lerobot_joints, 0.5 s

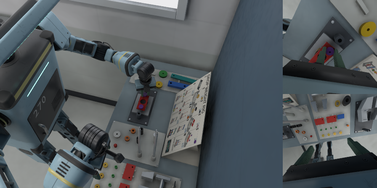R joints 91 45 -74 116 91 -102 71, 387 -192 312, 0 0 -100, 0 -100 0, 110. L joints 35 36 -30 90 44 -99 139, 446 330 60, 0 0 -100, 91 42 0, 25. Torso joints 519. Base. Camera 593 -460 1182, -12 57 -81, 98 22 1
{"right_j1.pos": 91.2, "right_j2.pos": 44.6, "right_j3.pos": -74.5, "right_j4.pos": 115.7, "right_j5.pos": 91.2, "right_j6.pos": -102.0, "right_j7.pos": 70.8, "right_grip.pos": 100, "left_j1.pos": 35.4, "left_j2.pos": 36.3, "left_j3.pos": -30.0, "left_j4.pos": 90.2, "left_j5.pos": 44.3, "left_j6.pos": -98.5, "left_j7.pos": 139.3, "left_grip.pos": 23, "t1.pos": 518.6, "forward.pos": 0.0, "left.pos": 0.0, "turn_left.pos": 0.0}

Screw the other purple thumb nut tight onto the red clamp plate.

{"right_j1.pos": 91.2, "right_j2.pos": 44.6, "right_j3.pos": -74.5, "right_j4.pos": 115.7, "right_j5.pos": 91.2, "right_j6.pos": -102.1, "right_j7.pos": 70.7, "right_grip.pos": 100, "left_j1.pos": 39.9, "left_j2.pos": 41.2, "left_j3.pos": -39.2, "left_j4.pos": 90.1, "left_j5.pos": 50.9, "left_j6.pos": -93.9, "left_j7.pos": 92.0, "left_grip.pos": 12, "t1.pos": 518.4, "forward.pos": 0.0, "left.pos": -0.1, "turn_left.pos": 0.0}
